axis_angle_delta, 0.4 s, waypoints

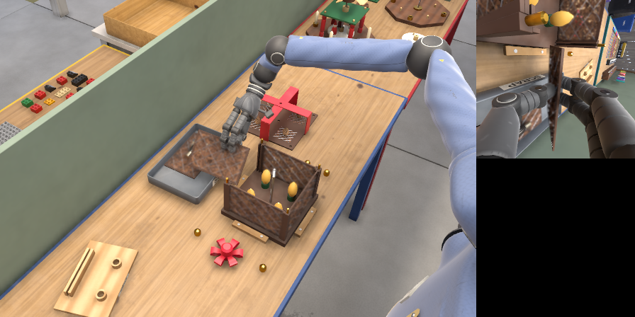R 818 -324 135, -9 78 -62, -6 61 79, 0, tips 0 -11 175, 15 11 177, -15 11 177. Base. Camera 172 504 1161, 41 -56 -72, -79 -61 2

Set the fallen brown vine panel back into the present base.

position: 0.4 0.1 1.7; rotation: -0.84 -0.12 0.53 5.3; thumb: 0.0 0.5 -0.2; index: 0.0 -0.6 -0.3; middle: 0.0 -0.5 -0.2
